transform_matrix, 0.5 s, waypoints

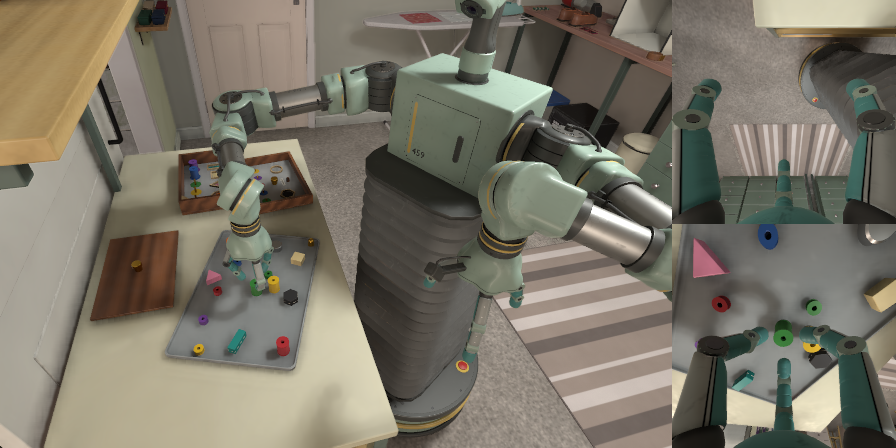R 503 -168 62, 0 0 -100, -69 73 0, 42, tips 0 -29 147, 25 14 146, -25 15 146. L 363 270 240, 0 0 -100, 0 -100 0, 142, tips 0 82 147, 71 -41 147, -71 -41 147. Base. Camera 802 389 764, -53 -53 -66, -72 69 3
right matrix: -0.728 -0.686 -0.003 0.503 -0.686 0.728 0.001 -0.168 0.002 0.003 -1.000 0.062; gripper: 0.042; thumb: 0.000 -0.029 0.147; index: 0.025 0.014 0.146; middle: -0.025 0.015 0.146
left matrix: 1.000 0.000 -0.002 0.363 0.000 -1.000 -0.001 0.270 -0.002 0.001 -1.000 0.240; gripper: 0.142; thumb: 0.000 0.082 0.147; index: 0.071 -0.041 0.147; middle: -0.071 -0.041 0.147
base: 0.000 0.000 0.000

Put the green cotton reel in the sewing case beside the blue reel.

right matrix: -0.728 -0.686 -0.003 0.505 -0.686 0.728 0.000 -0.167 0.002 0.002 -1.000 0.041; thumb: 0.000 -0.029 0.146; middle: -0.024 0.014 0.146
left matrix: 1.000 0.000 -0.001 0.363 0.000 -1.000 -0.001 0.270 -0.001 0.001 -1.000 0.240
